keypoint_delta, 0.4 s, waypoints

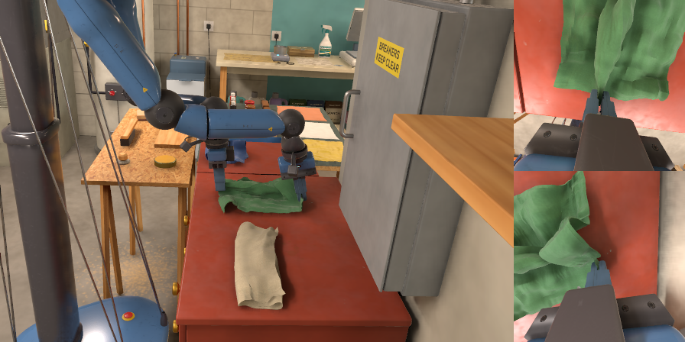R 162 577 1171, 24 97 10, 97 -24 3, 2. L -69 579 1213, 11 99 0, 4 0 -100, 9. Base. Camera 1530, 2 40 92, 100 -6 0

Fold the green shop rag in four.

R500500500504499500495501500 L492500501499500510500500492 B500500500
